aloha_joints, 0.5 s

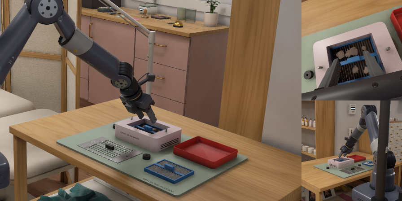R joints 17 45 81 39 23 -56, 668 -127 95, 61 7 -79, 12 -99 0, 49. Torso joints 521. Camera -476 -1352 688, 65 69 -30, 74 -67 6
[0.294, 0.790, 1.408, 0.678, 0.401, -0.971, 0.45, 0.521]

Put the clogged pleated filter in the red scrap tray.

[0.286, 0.865, 1.392, 0.770, 0.353, -1.066, 0.45, 0.521]
